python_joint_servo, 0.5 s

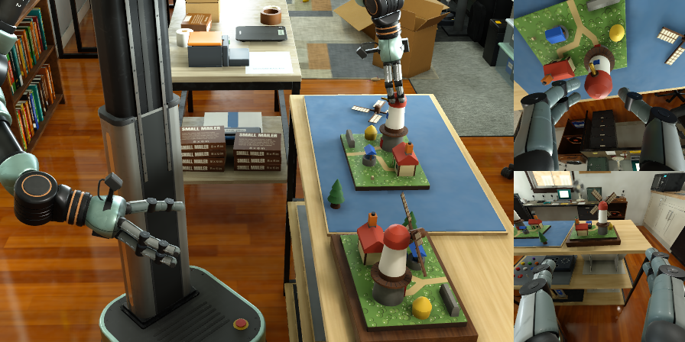R joints -17 40 82 129 -50 -18, 461 -327 190, 65 70 -29, 74 -67 3, 126, tips 0 -75 146, 12 74 147, -12 74 147. L joints -17 49 114 36 -80 -39, 399 433 186, 22 12 -97, -52 85 -1, 55, tips 0 37 146, 12 -35 147, -12 -35 147. Torso joints 945. Base. Camera 1186 -832 862, -60 59 -53, 70 72 0
right.servo_j([-0.291, 0.701, 1.432, 2.243, -0.867, -0.307])
right.gripper.move(0.126)
right.move_thumb(0.000, -0.075, 0.146)
right.move_index(0.012, 0.074, 0.147)
right.move_middle(-0.012, 0.074, 0.147)
left.servo_j([-0.289, 0.863, 1.990, 0.628, -1.390, -0.686])
left.gripper.move(0.055)
left.move_thumb(0.000, 0.037, 0.146)
left.move_index(0.012, -0.035, 0.147)
left.move_middle(-0.012, -0.035, 0.147)
torso.move(0.945)
base.move(0.000, 0.000, 0.000)

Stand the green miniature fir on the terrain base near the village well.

left.servo_j([-0.359, 1.217, 2.141, 0.860, -1.324, -0.441])
left.move_middle(-0.012, -0.036, 0.147)
